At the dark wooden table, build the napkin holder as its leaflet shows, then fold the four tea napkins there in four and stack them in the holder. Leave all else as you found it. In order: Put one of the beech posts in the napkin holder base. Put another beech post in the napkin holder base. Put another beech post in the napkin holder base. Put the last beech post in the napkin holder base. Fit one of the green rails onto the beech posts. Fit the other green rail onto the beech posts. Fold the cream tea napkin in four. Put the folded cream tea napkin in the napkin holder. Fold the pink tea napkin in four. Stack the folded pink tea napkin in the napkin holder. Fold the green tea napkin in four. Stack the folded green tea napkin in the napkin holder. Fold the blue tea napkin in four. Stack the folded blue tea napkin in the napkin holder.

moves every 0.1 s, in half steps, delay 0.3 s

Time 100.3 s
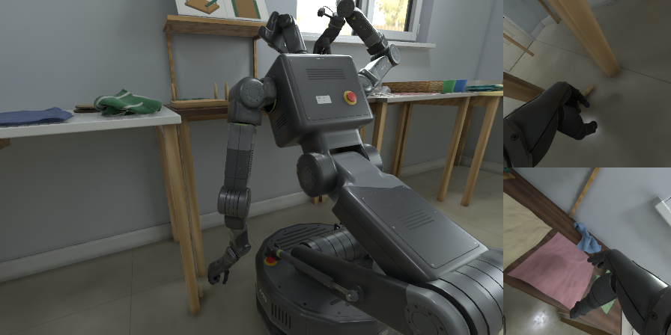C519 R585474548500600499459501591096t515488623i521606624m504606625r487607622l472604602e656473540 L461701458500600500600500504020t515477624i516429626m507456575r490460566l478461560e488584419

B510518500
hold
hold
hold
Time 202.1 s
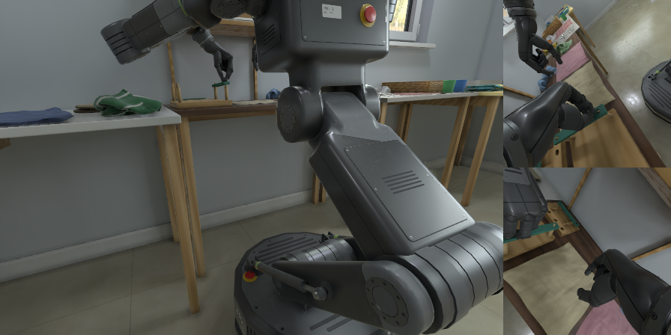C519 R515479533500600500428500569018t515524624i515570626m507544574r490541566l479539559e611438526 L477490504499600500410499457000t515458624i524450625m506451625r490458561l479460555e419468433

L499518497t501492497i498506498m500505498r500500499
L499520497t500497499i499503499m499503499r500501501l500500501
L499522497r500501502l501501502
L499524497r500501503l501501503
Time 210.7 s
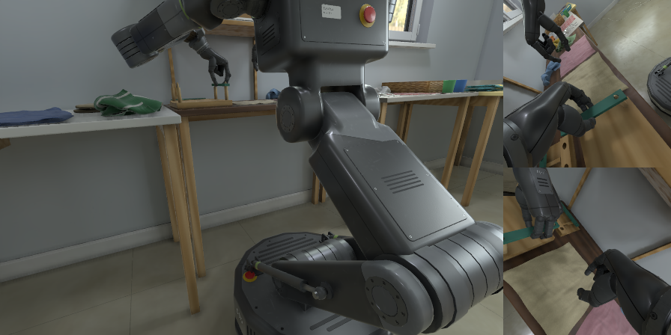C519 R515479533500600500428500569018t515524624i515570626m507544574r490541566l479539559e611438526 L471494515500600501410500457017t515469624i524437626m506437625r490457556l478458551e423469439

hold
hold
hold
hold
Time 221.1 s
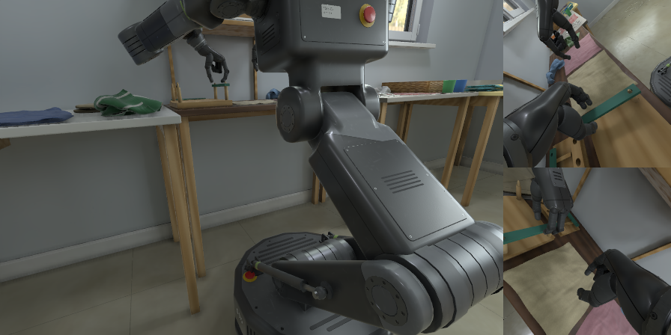C519 R515479533500600500428500569018t515524624i515570626m507544574r490541566l479539559e612438526 L468490521500600500410500457035t515478624i524428625m506429625r490460566l479460559e425467444

L502498496
hold
hold
L501502498
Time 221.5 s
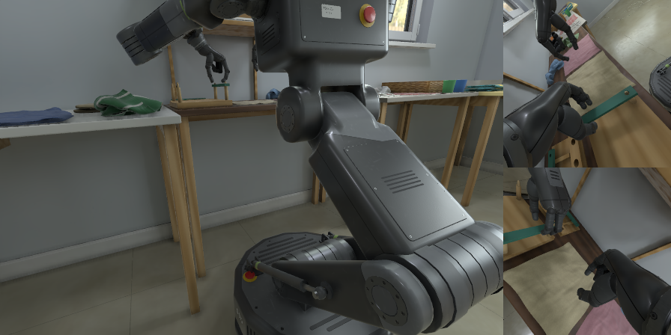C519 R515479533500600500428500569018t515524624i515570626m507544574r490541566l479539559e612438526 L468490520500600500410500457035t515478624i524428625m507429625r490460566l479460559e424467443

L500506500
L502512501
L501516503
L502516501
L500512500
hold
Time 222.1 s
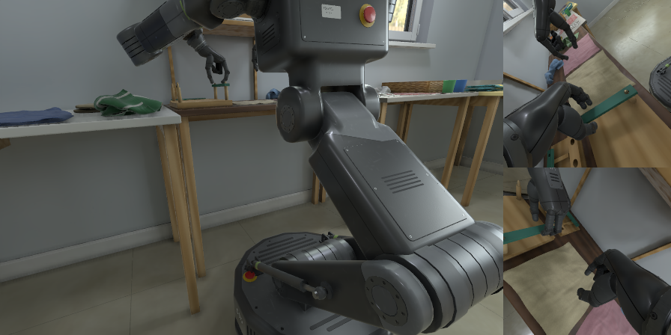C519 R515479533500600500428500569018t515524624i515570626m507544574r490541566l479539559e612438526 L468492520500600500410500457035t515478624i524428625m507429625r490460566l479460559e424468443

L501500498500498500500
hold
hold
hold
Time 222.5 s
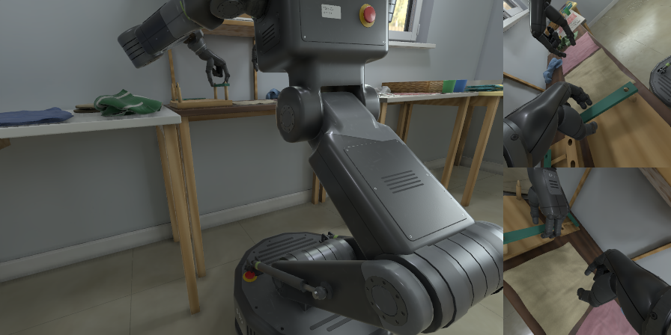C519 R515479533500600500428500569018t515524624i515570626m507544574r490541566l479539559e612438526 L468495520500600500410500457035t515478624i524428625m507429625r490460566l479460559e425469442

Lt500495500i500505500m500505500
hold
Lt500495500i500505500m500505500
Lt500496500i500505500m500505500
Lt500496500i500505500m500505500
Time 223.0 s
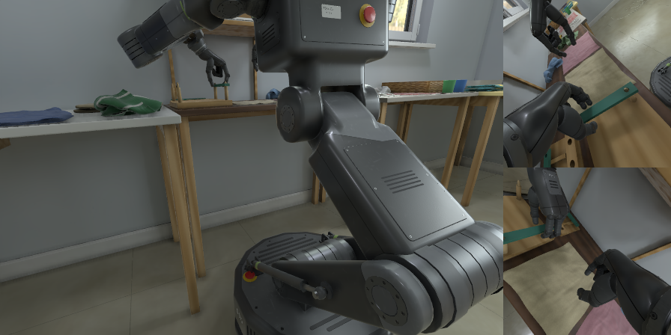C519 R515479533500600500428500569018t515524624i515570626m507544574r490541566l479539559e612438526 L468495520500600500410500456033t515477624i524430625m507430625r490460566l479460559e425469442

Lt500496500i500505500m500506500
Lt500501500i500501500m500501500
Lt501495498i499503499m500503498
Lt501489497i499505498m499505497r500500497l500500498
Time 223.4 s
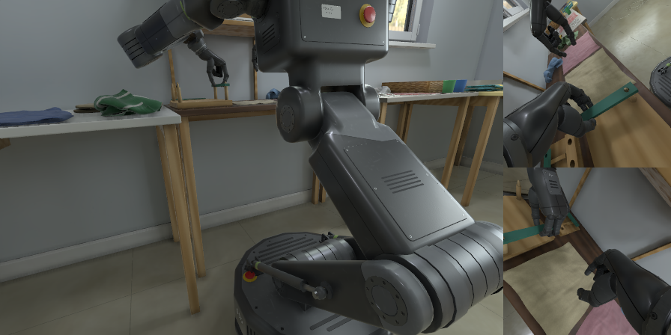C519 R515479533500600500428500569018t515524624i515570626m507544574r490541566l479539559e612438526 L468495520500600500410500456021t515471624i524436626m507436626r490460566l479460559e425469442

Lt501485496i499507498m499507497
Lr500500497l501500497
Li499507498r500500497
Lm500507497r500500497l500500498
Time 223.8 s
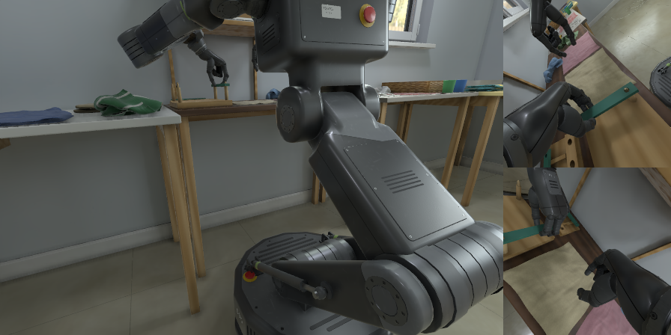C519 R515479533500600500428500569018t515524624i515570626m507544574r490541566l479539559e612438526 L468495520500600500410500456018t515470624i524437625m506437625r490460564l479460558e425469442

Lr500500497l500500498
Lr500500497l500500498
hold
Lr500499498l500499498
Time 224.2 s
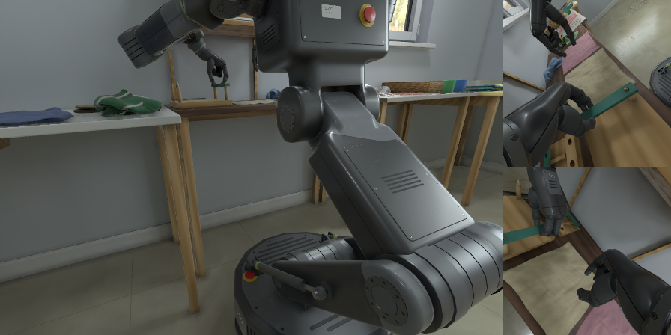C519 R515479533500600500428500569018t515524624i515570626m507544574r490541566l479539559e612438526 L468495520500600500410500456018t515470624i524437625m506437625r490460561l479460555e425469442

L501496498
L501494498
Lr499499499l500499498
L501494498
hold
Lr500499499
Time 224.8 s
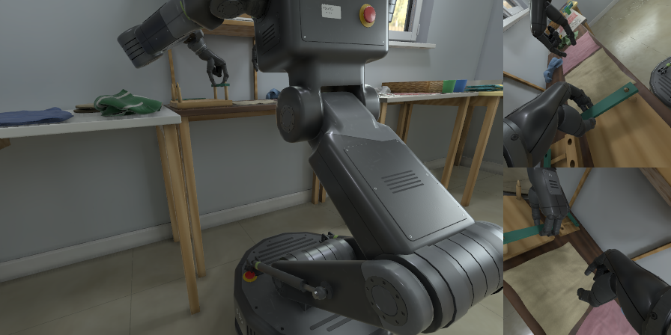C519 R515479533500600500428500569018t515524624i515570626m507544574r490541566l479539559e612438526 L468494520500600500410500456018t515470624i524437625m506437625r491459558l479459552e425469442

L500496500
hold
hold
L501496498
hold
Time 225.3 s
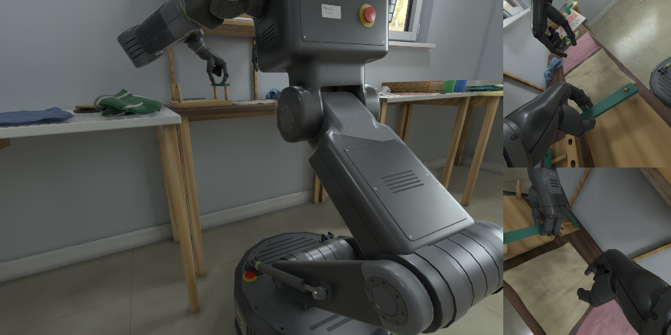C519 R515479533500600500428500569018t515524624i515570626m507544574r490541566l479539559e612438526 L468494520500600500410500456018t515470624i524437625m506437625r490458556l478458551e425469442

hold
L502496496t501480493i498511496m499510496l500500501
L502494496t502474490i498514495m499513495r500499500
L502492496t502473490
L502492496i498514495
L502492496l500500499
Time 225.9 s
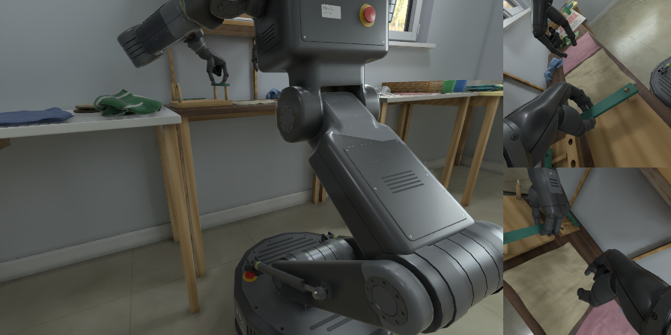C519 R515479533500600500428500569018t515524624i515570626m507544574r490541566l479539559e612438526 L468494520500600500410500456017t515469624i523438625m506438625r490458556l478458551e425469443

L502492496m500513494
hold
hold
hold
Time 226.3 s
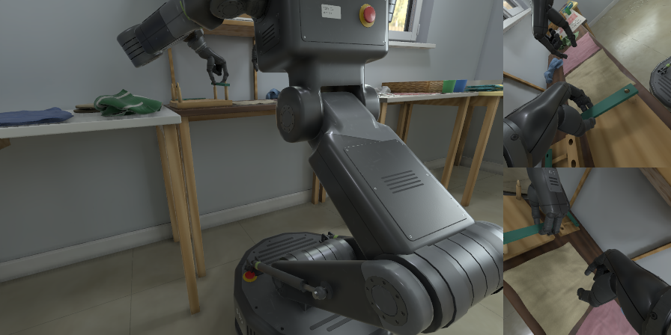C519 R515479533500600500428500569018t515524624i515570626m507544574r490541566l479539559e612438526 L469493520500600500410500456017t515469624i523438625m506438625r490457556l478458551e425469442

hold
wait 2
L500500500
L500502500
L499504502
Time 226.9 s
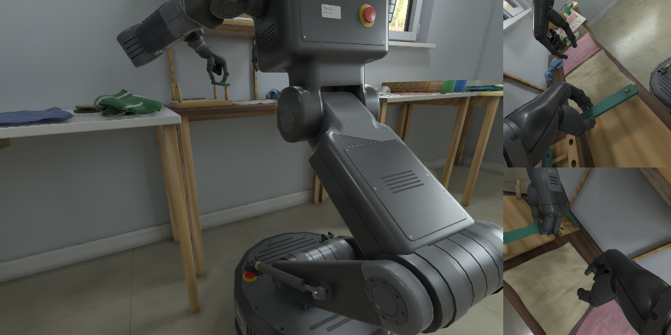C519 R515479533500600500428500569018t515524624i515570626m507544574r490541566l479539559e612438526 L469493520500600500410500456017t515469624i523438625m507438625r490457556l478458551e424468442

L500502500
hold
hold
hold
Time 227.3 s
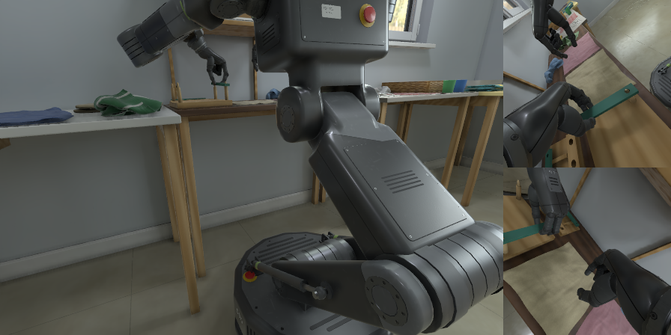C519 R515479533500600500428500569018t515524624i515570626m507544574r490541566l479539559e612438526 L468493520500600500410500456017t515469624i523438625m507438625r490457556l478458551e425469442

hold
L501500498
L501502498
L501504498
L501504498
L501506498
L501506498
hold
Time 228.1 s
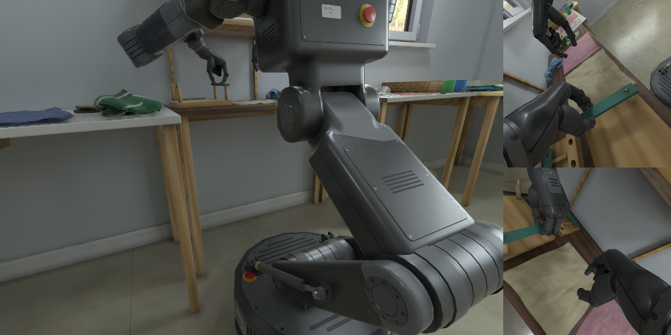C519 R515479533500600500428500569018t515524624i515570626m507544574r490541566l479539559e612438526 L468494520500600500410500456016t515469624i523438625m507438625r490457556l478458551e425469442

hold
hold
hold
hold
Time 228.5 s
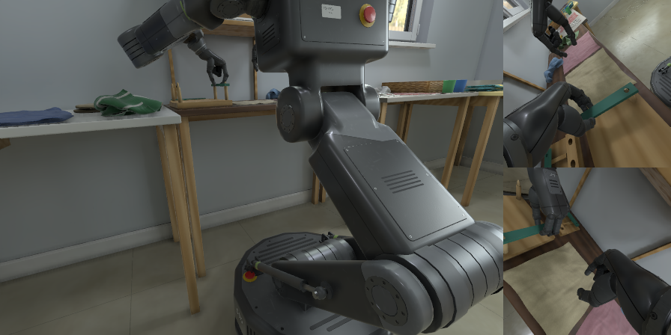C519 R515480533500600500428500569018t515524624i515570626m507544574r490541566l479539559e612438526 L468495521500600500410500456016t515469624i523438625m507438625r490457556l478458551e425469442

L502498496
L501496494
L501494494
L501492494
L501492494
L501490494
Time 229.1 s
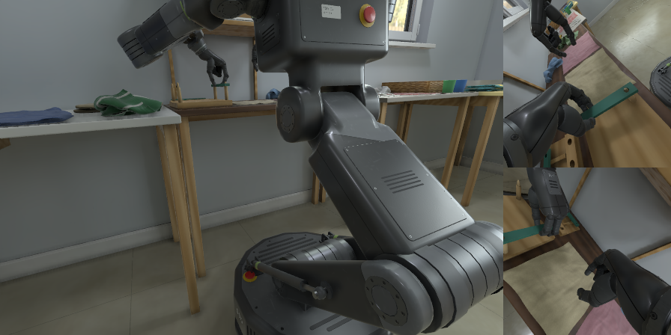C519 R515480533500600500428500569018t515524624i515570626m507544574r490541566l479539559e612438526 L468494520500600500410500456016t515469624i523438625m507438625r490457556l478458551e425469442

hold
hold
hold
hold
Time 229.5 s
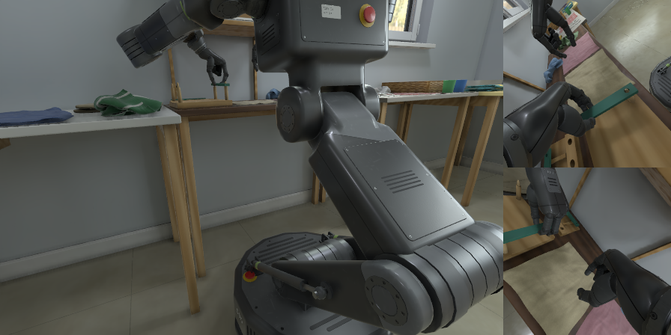C519 R515479533500600500428500569018t515524624i515570626m507544574r490541566l479539559e612438526 L468493520500600500410500456017t515469624i523438625m507438625r490457556l478458551e424469442

hold
L501498498
L501500498t503473489
L501502498
hold
L501502498
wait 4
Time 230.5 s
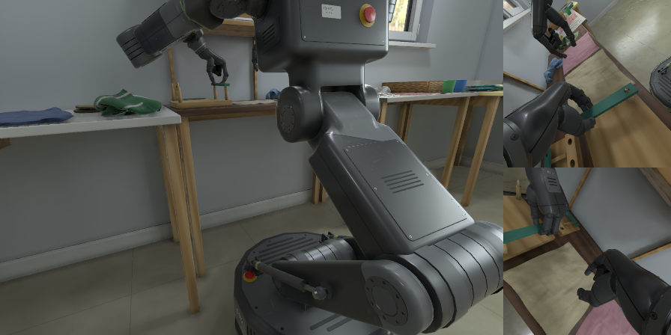C519 R515479533500600500428500569018t515524624i515570626m507544574r490541566l479539559e612438526 L468494520500600500410500456016t515469624i523438625m507438625r490457556l478458551e424469442

hold
L502502496
L502504496
hold
L502504496
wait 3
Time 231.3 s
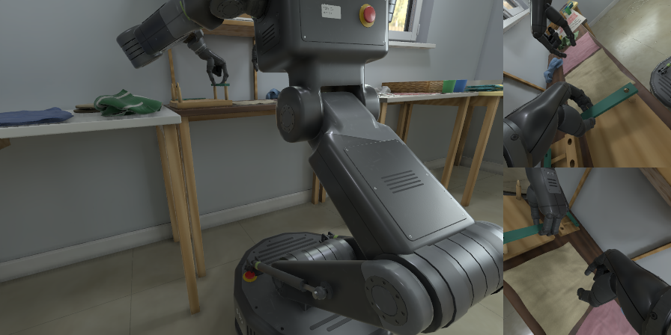C519 R515479533500600500428500569018t515524624i515570626m507544574r490541566l479539559e612438526 L468494520500600501410500456016t515469624i523438625m507438625r490457556l478458551e424469442

hold
L501502498
L500500500
L501502503
L500502504
hold
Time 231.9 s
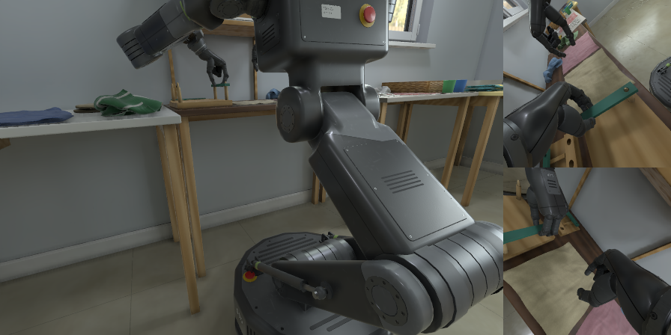C519 R515479533500600500428500569018t515524624i515570626m507544574r490541566l479539559e612438526 L468495520500600500410500456016t515469624i523438625m507438625r490457556l478458551e424470442

hold
hold
hold
hold
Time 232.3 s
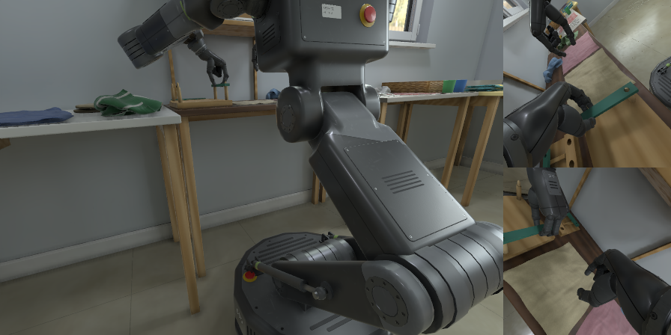C519 R515479533500600500428500569018t515524624i515570626m507544574r490541566l479539559e612438526 L468495520500600500410500456016t515469624i523438625m507438625r490457556l478458551e425470442

L500504500
L500506500
L500508500
L500510500
hold
L499508502500500500500i499513496m498512495
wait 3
L499506497
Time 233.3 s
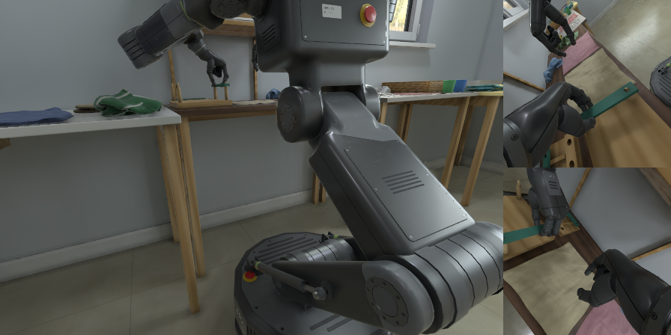C519 R515479533500600500428500569018t515524624i515570626m507544574r490541566l479539559e611439526 L469495520500600500410500456016t515469624i524438625m506438625r490457556l478458551e425470442

L499504497
L499502497
L499500497
L500498496
L500496496
L500496496e496492498
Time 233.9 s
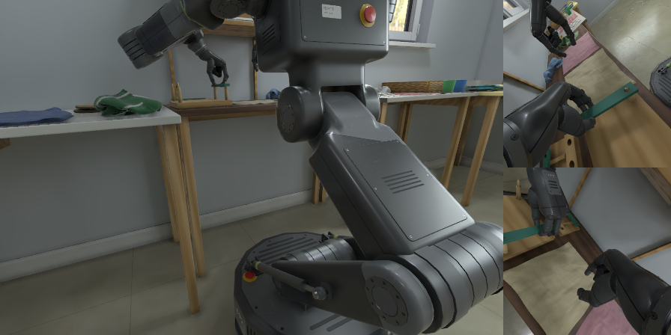C519 R515480533500600500428500569018t515524624i515570626m507544574r490541566l479539559e611439526 L468495520500600500410500456016t515469624i525438625m505438625r490457556l478458551e425470442

hold
hold
hold
hold
L501496498
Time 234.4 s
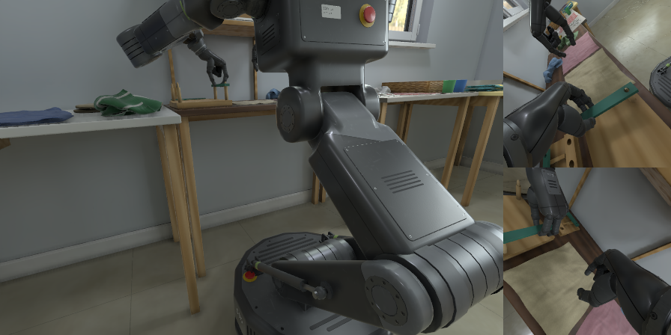C519 R515479533500600500428500569018t515524624i515570626m507544574r490541566l479539559e612438526 L468495520500600500410500456016t515469624i525438625m505438625r490457556l478458551e424469442

L501494498
hold
L501494498
hold
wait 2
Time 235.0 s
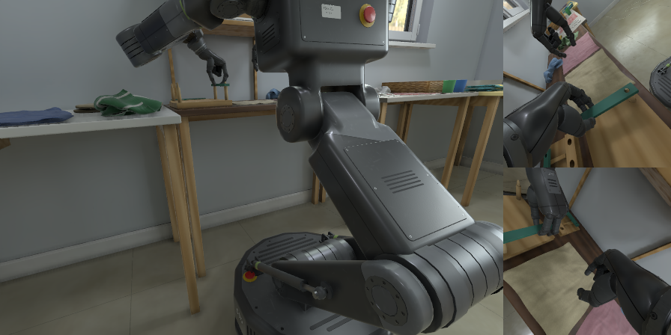C519 R515479533500600500428500569018t515524624i515570626m507544574r490541566l479539559e612438526 L468494520500600500410500456016t515469624i525438625m505438625r490457556l478458551e424469442

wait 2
L501500498
L500502500
L500506500
L500506500m500512495
L501508498
L501508498
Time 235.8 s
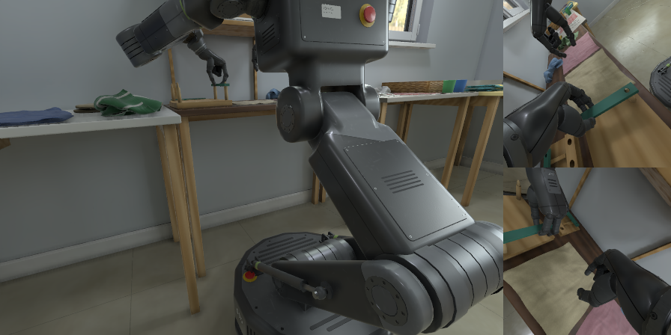C519 R515479533500600500428500569018t515524624i515570626m507544574r490541566l479539559e612438526 L468494520500600500410500456016t515469624i525438625m505438625r490457556l478458551e424469442

Li497514494
hold
hold
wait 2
L501504498t501486496i499507498m500506498
